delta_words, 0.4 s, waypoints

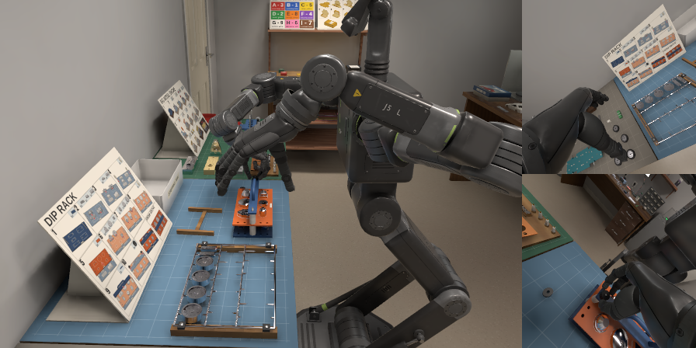R -19 580 1260, 0 100 0, 97 0 23, 19, tips 17 29 124, 25 64 125, 3 62 125, -10 42 62, -22 40 55. L -7 317 648, 0 100 0, 100 0 -4, 96, tips 15 12 123, 21 -106 124, 4 -106 125, -13 -107 122, -28 -104 102. Base. Camera 687, 0 42 91, 100 0 0

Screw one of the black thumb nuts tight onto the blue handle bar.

R right 0 open 2t498502500i498501500m503500500r500499503l501499503 L right 0 B500500500
